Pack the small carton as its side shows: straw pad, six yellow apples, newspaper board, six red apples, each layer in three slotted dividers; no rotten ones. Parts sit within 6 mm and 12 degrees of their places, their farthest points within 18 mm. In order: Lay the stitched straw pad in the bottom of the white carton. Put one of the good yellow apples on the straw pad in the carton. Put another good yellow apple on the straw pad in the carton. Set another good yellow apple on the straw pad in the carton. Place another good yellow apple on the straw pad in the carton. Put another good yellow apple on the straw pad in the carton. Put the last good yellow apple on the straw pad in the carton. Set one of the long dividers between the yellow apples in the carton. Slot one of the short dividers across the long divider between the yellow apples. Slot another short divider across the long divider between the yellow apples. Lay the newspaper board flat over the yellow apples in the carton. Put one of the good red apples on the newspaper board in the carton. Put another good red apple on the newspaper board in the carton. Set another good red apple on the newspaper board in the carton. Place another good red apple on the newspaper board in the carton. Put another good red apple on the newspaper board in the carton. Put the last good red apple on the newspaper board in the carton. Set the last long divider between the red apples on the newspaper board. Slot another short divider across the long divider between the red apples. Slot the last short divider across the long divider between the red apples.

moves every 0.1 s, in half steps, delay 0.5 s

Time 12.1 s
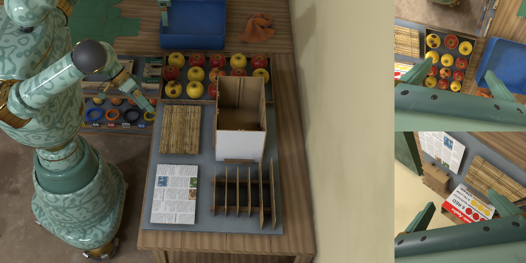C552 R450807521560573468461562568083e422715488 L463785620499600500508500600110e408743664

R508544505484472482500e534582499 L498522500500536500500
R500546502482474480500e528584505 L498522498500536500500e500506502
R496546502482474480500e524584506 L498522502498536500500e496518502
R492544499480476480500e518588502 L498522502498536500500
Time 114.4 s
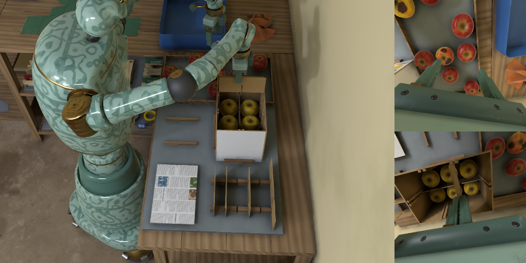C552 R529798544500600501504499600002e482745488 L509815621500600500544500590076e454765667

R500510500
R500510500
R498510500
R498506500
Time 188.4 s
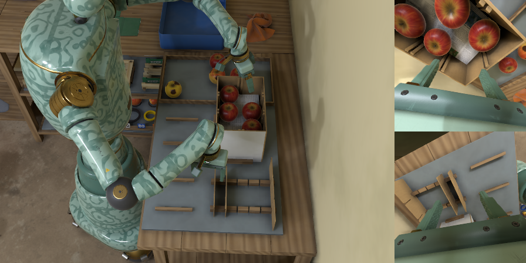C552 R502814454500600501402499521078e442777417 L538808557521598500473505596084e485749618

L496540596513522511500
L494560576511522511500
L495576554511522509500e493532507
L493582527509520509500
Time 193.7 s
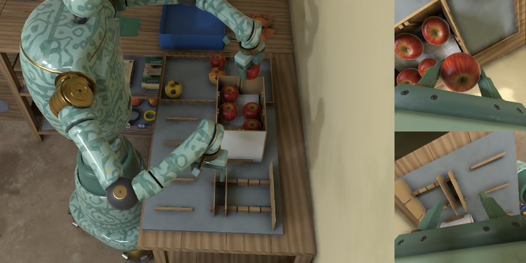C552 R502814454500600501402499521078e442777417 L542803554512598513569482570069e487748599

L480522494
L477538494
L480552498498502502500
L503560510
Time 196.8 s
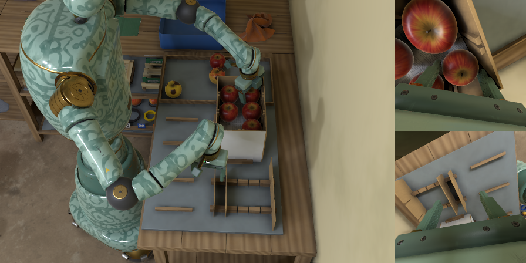C552 R502814454500600501402499521078e442777417 L543824554512598512571483568076e486761598

L476484582491508511500
L474504596491508511500
L476520598491508511500
L474530596491510511500
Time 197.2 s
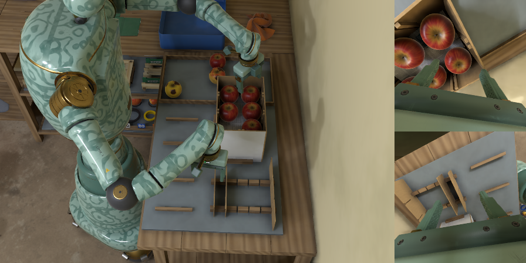C552 R502814454500600501402499521078e442777417 L540811558508599508574488566084e487753606

L473538594491510511500
L473542592489508511500
L471544590489508509500
L471546588489508509500
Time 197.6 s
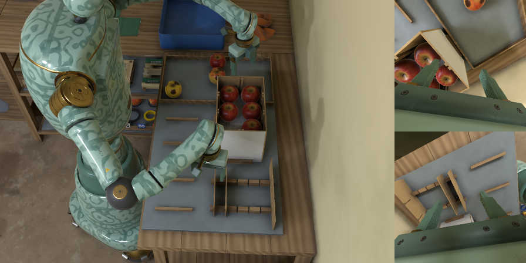C552 R502814455500600501402499521078e442777417 L535810577501600501578499562084e482754626

L471548586489508509500
L471546586489508509500
L471548588491508509500
L472546582491508507500
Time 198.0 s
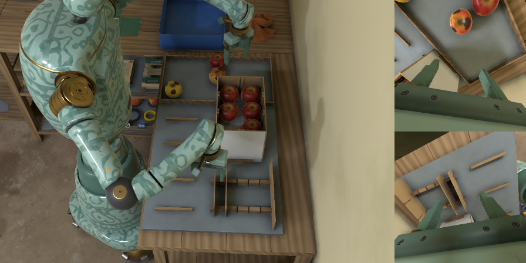C552 R502814454500600501402499521078e442777417 L529819597493600493582510556084e473761642

L475544574491508507500
L480534558491506505500
L486522539
L492510521498502502500
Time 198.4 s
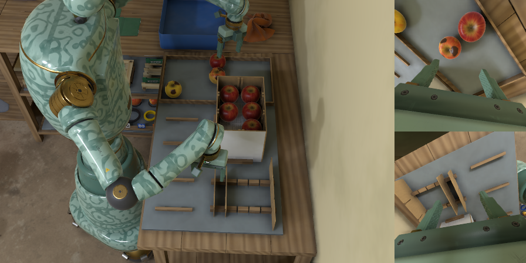C552 R502814454500600501402500521078e442777417 L522830616486598485585520549084e464766652

hold
hold
hold
hold
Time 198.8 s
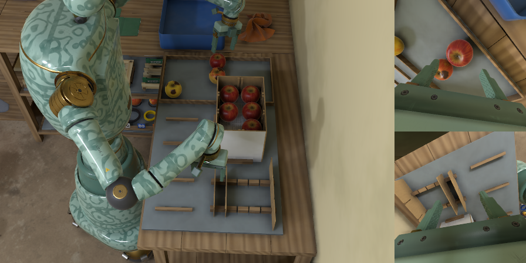C552 R502814455500600501402500521078e442777417 L518838629481596480586526544084e460769655

hold
hold
hold
hold
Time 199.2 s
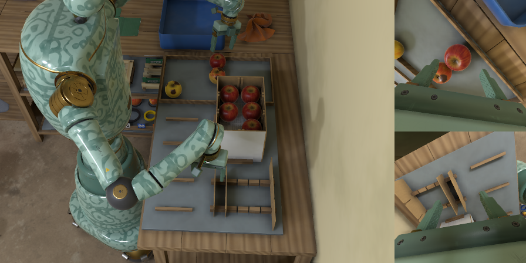C552 R502814454500600501402500521078e442777417 L517838630480596479586527544084e459769655

L496510496
L493522493
L487538489
L483550484
L485552484
L487548487
L489536491
L492524495
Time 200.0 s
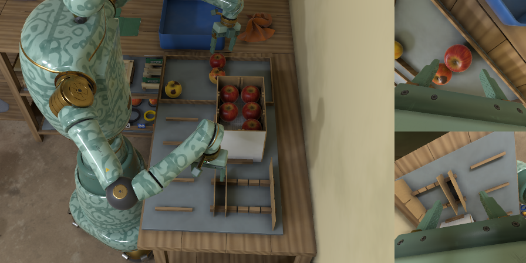C552 R502814454500600501402500521078e442777417 L516842629480596480586527544084e459772655

L496512498
hold
hold
hold
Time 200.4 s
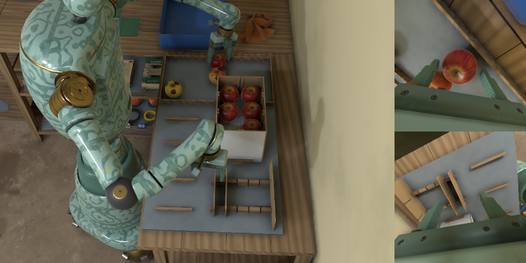C552 R502814454500600501402499521078e442777417 L513853626480596479586527544084e458776653

L500498500500500500483
hold
L500500500
hold
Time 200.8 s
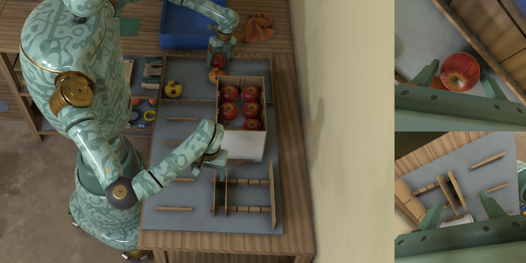C552 R502814454500600501402500521078e442777417 L513855625480596479586527544084e458777653

L500492500
L500480500
L500456496500498500500
L501428490500496500500
L502410478500494500500
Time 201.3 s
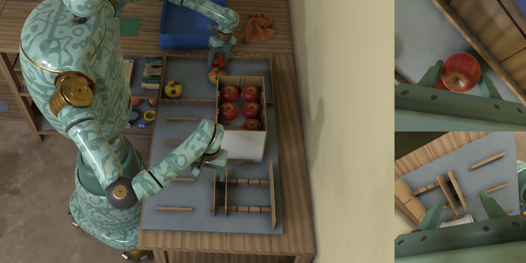C552 R502814454500600501402500521078e442777417 L513855625480596479586527544069e458777653

L504404462500494500500e509454511
L506404444500494500500
L505410432500492502500
L506420422500492502500
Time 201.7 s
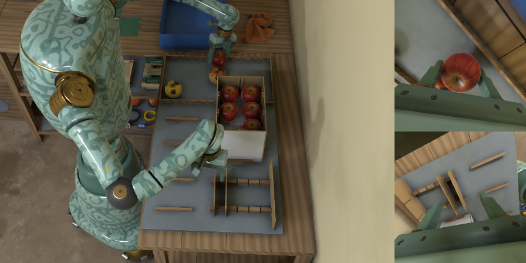C552 R502814455500600501402499521078e442777417 L513846624481596479585527545069e458773656

L507430414500494500500
L505438406500494500500
L504446402498494500500
L504452400498494502500
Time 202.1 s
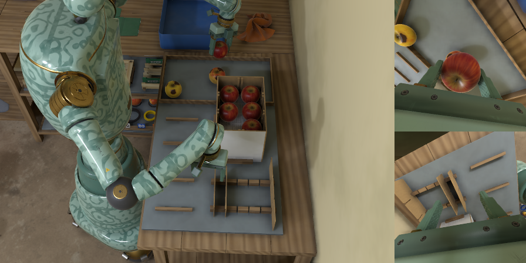C552 R502814454500600501402499521078e442777417 L514826613482596479583526550069e460764656

L504458398500494502500
L504466396500494500500
L505472394498494500500
L505476394498492500500
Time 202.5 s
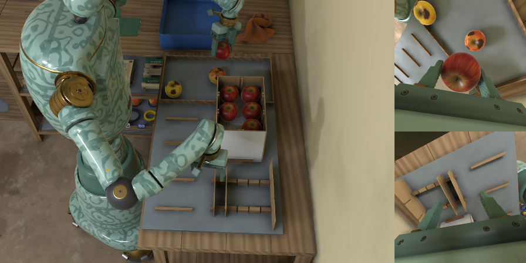C552 R502814454500600501402499521078e442777417 L516812593484596478580526554069e468759649

L503480392500492500500
L505486392500494498500
L505492390498494498500
L505496390498492500500
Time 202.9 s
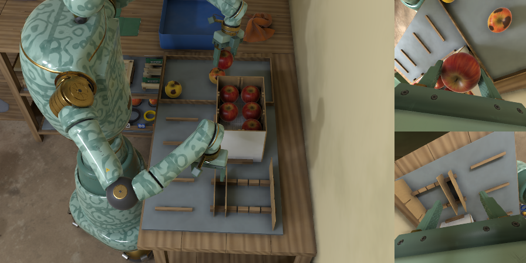C552 R502814454500600501402499521078e442777417 L517805570484596477577527558069e478755636

L507502390498492500500
L508510396498494498500
L507516406500494498500
L507514426
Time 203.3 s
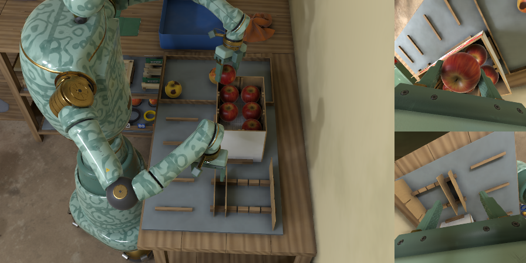C552 R502814454500600501402499521078e442777417 L519802546485596477574526562069e485753617

L507510450498496500500
L505506474
L503502492
hold
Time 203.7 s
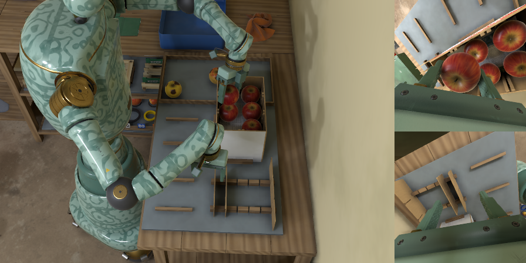C552 R502814454500600501402499521078e442777417 L521804523486596476571526566069e487753595

hold
hold
hold
hold
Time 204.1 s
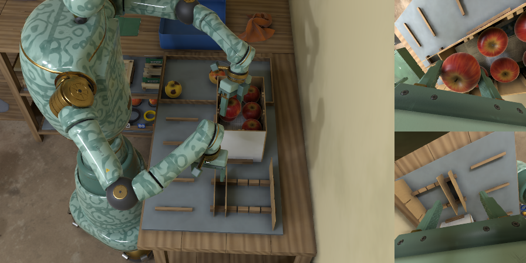C552 R502814454500600501402500521078e442777417 L522806516487596475569527567069e486754587

L498498502
hold
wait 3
Re502502498 Le504500502
R498496500e505504494 Le506502505
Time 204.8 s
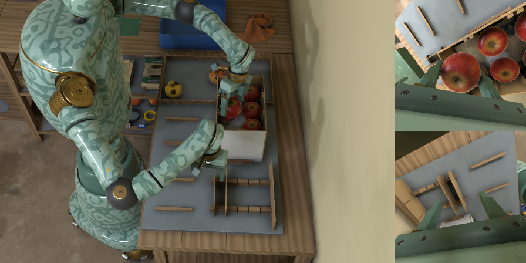C552 R502814454500600501402499521078e442777417 L522806516487596475570527567069e486754587

R500496500e507506495 L500496502e507506507
Re507506495 Le508510505
Re509508493 Le508512505
Re509510491 L498496500e510512505
Re511512489 Le512516505
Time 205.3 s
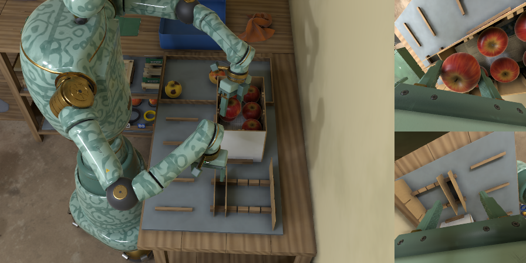C552 R502814454500600501402500521078e443777416 L522806516487596475569527567069e487754588

Re511512489 Le512516505
Re511512491 Le512516505
Re511510491 Le512514505
Re511510491 Le512516505
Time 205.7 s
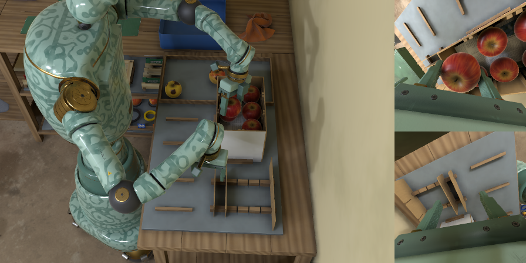C552 R502814454500600501402500521078e444779415 L522806516487596475570527567069e488757589

Re511512491 Le512518503
Re513512493 Le512516503
Re513514493 Le512516503
Re513512493 Le512516503
